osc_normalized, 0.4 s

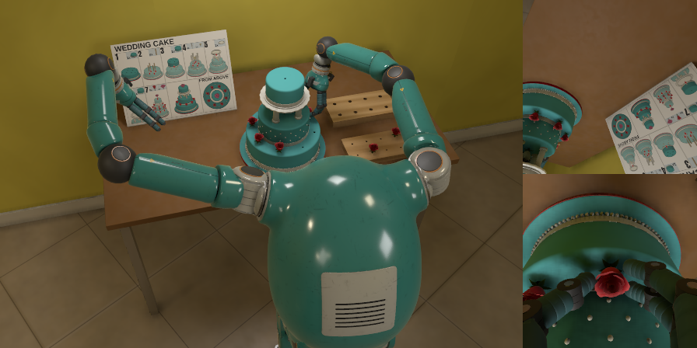R 606 -17 844, -23 24 -94, -77 -64 2, 25, tips 0 -22 145, 12 20 147, -12 21 147. L 449 540 1026, 25 -24 -94, 69 72 0, 126, tips 0 102 126, 12 -101 129, -12 -102 128. Base. Camera -754 281 2104, 65 -6 -76, -10 -99 0

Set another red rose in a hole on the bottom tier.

[0.017, -0.145, 0.134, -0.001, 0.000, -0.084, 0.46, 0.000, -0.019, 0.002, 0.000, 0.023, 0.001, 0.000, 0.016, 0.001, 0.000, 0.000, 0.000, 0.000, 0.000, 0.000, -1.00, 0.000, 0.000, 0.000, 0.000, 0.000, 0.000, 0.000, 0.000, 0.000, 0.000, 0.000, 0.000]
